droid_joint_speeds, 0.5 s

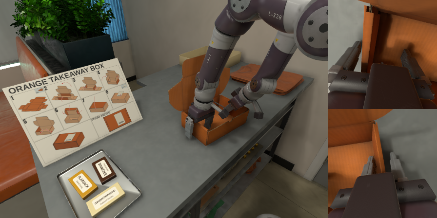R joints -21 33 70 65 -122 30 148, 485 -126 35, 56 -24 -79, -18 -97 16, 35. L joints -15 76 -11 93 -10 18 16, 506 79 18, 8 3 -100, -15 -99 -4, 94. Torso joints 782. Base. Camera 174 531 498, 64 -53 -56, -67 -74 -7

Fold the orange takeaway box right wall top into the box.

[0.01, 0.09, 0.01, -0.09, -0.03, 0.01, 0.02, 0.78, 0.00, 0.00, 0.00, 0.00, 0.00, 0.01, 0.00, 0.00, -0.001, 0.000, 0.000, 0.000]
